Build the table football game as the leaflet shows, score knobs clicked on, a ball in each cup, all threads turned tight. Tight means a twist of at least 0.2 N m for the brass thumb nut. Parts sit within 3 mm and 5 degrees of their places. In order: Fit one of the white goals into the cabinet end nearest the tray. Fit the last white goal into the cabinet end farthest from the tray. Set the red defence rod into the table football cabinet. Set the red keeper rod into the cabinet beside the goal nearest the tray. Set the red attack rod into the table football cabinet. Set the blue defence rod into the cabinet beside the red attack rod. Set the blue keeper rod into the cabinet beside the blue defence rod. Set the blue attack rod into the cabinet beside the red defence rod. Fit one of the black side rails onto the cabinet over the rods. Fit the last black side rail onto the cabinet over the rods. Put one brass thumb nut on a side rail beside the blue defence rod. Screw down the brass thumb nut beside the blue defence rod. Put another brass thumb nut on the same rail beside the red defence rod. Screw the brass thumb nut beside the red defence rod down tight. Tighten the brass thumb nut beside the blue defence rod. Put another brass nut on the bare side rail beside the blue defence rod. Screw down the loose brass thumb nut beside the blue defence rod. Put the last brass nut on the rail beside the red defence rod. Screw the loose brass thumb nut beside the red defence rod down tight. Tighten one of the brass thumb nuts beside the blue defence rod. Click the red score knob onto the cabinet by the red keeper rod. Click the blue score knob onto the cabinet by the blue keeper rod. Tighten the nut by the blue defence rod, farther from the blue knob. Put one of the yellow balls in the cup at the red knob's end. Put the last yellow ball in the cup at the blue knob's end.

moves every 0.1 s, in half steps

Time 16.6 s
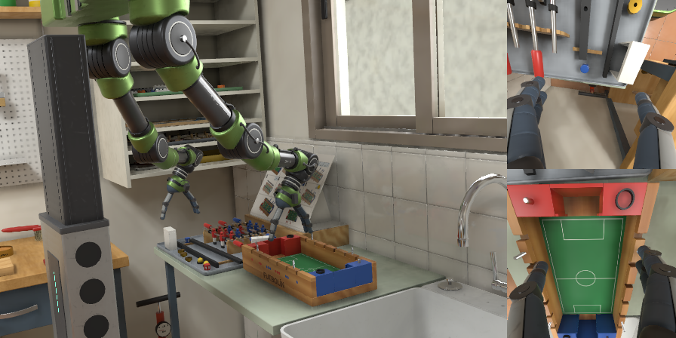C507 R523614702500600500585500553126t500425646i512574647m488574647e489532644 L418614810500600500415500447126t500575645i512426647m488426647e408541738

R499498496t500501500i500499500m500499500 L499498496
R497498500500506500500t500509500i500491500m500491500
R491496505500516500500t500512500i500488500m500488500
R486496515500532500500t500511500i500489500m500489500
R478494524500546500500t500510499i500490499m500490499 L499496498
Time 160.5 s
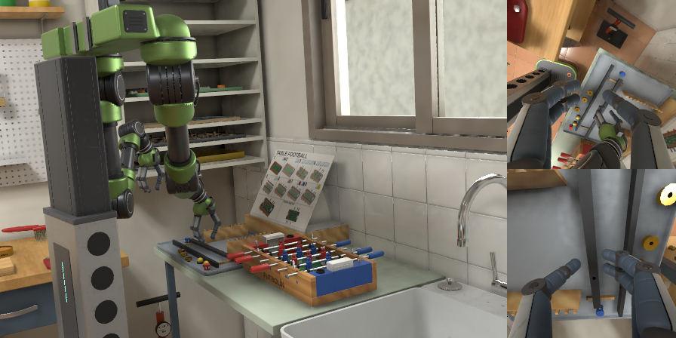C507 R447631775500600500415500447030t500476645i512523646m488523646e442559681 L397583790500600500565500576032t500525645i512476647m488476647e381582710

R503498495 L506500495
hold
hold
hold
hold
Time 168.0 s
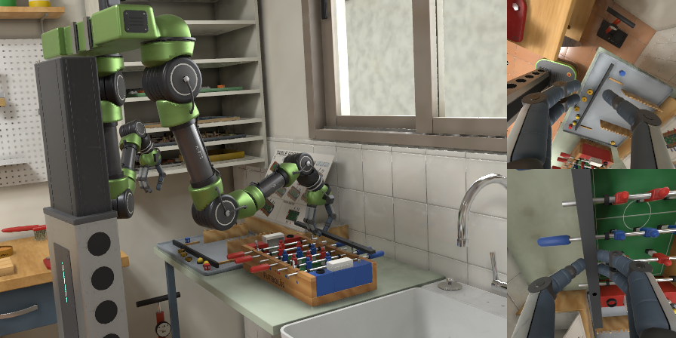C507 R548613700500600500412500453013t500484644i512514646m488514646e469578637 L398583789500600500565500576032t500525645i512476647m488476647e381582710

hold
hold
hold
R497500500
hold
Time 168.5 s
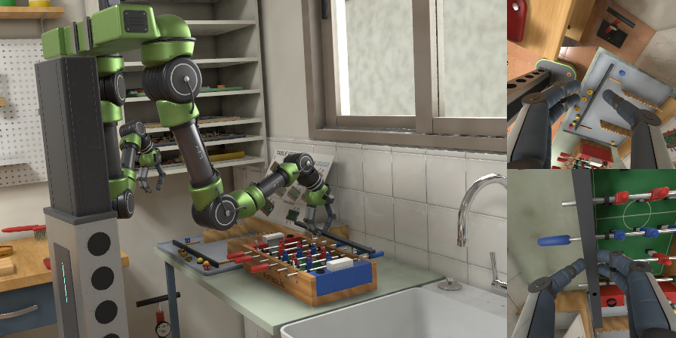C507 R548613700500600500412500453013t500484644i512514646m488514646e469578637 L398583789500600500565500576032t500525645i512476647m488476647e381582710

hold
hold
hold
hold
hold
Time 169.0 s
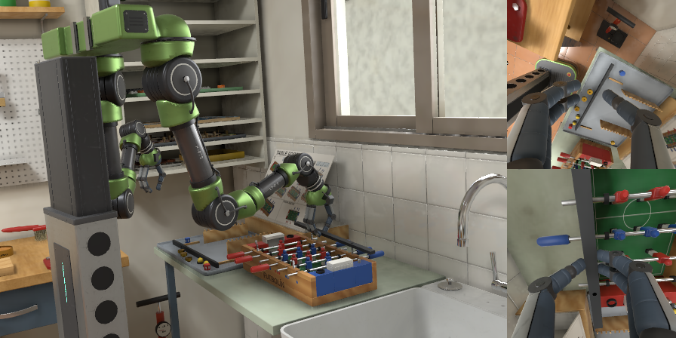C507 R548614700500600500412500453013t500484644i512514646m488514646e469578637 L398583789500600500565500576032t500525645i512476647m488476647e381582710

hold
hold
R499500498496500501500
R499504498490502503500
R499506498488502505500
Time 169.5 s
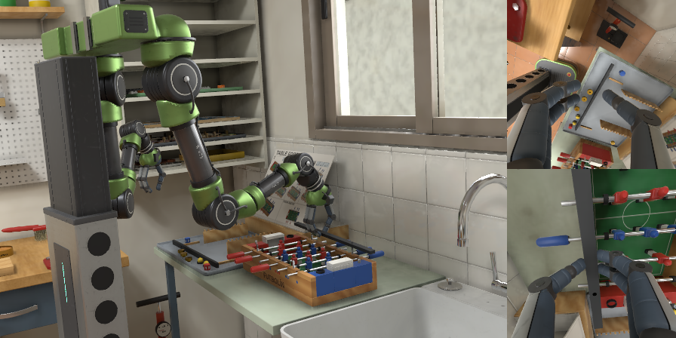C507 R548614700499600498411498454013t500484644i512514646m488514646e469578638 L398583789500600500565500576032t500525645i512476647m488476647e381582710

R499506498
R499506498
R500504497
R499506496
R499508496
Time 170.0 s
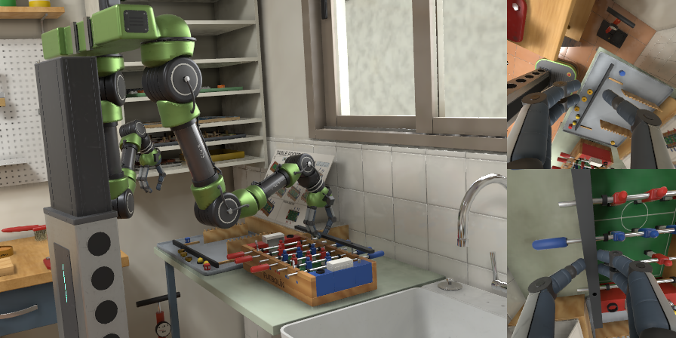C507 R548616700498600494411495454013t500484644i512514646m488514646e470578639 L398583789500600500565500576032t500525645i512476647m488476647e381582710

R499510498
R499512498
R499514498
R499514498
R499512498
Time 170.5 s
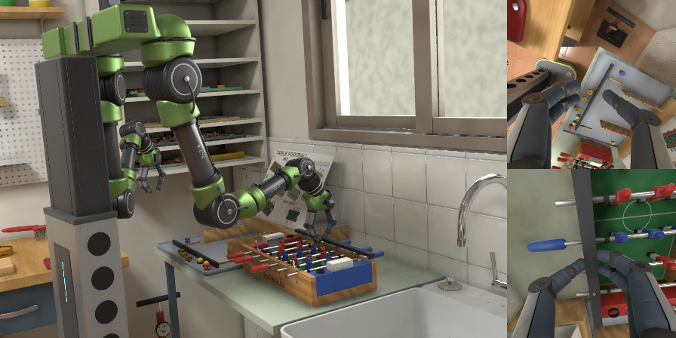C507 R548619700498600494411495454013t500484644i512514646m488514646e470578638 L398583789500600500565500576032t500525645i512476647m488476647e381582710

R499510498
R499510498
R499508498
hold
hold
